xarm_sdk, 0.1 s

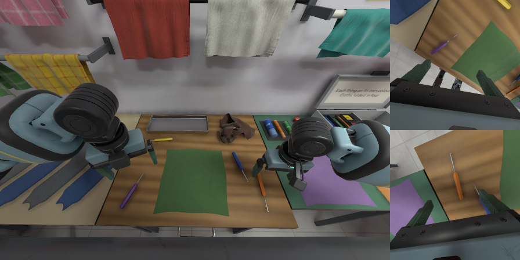R 382 -269 865, -1 -2 -100, 10 99 -2, 110. L 367 176 957, 0 0 -100, 39 -92 0, 110. Base. Head 0 48. Camera 192 0 1310, 67 0 -74, 0 -100 0
right.set_servo_cartesian([382.1, -268.6, 864.8, -179.1, -0.4, 174.3])
right.set_gripper_position(850)
left.set_servo_cartesian([366.5, 176.0, 957.1, -180.0, 0.1, 22.8])
left.set_gripper_position(850)
base.move(0.0, 0.0, 0.0)
head.move(-0.1, 48.1)

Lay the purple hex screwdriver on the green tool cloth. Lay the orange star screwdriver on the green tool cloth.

right.set_servo_cartesian([382.1, -267.2, 864.8, -179.1, -0.4, 174.2])
right.set_gripper_position(765)
left.set_servo_cartesian([362.6, 185.0, 946.6, -180.0, 0.1, 17.0])
left.set_gripper_position(765)
base.move(-0.3, 0.0, 0.0)
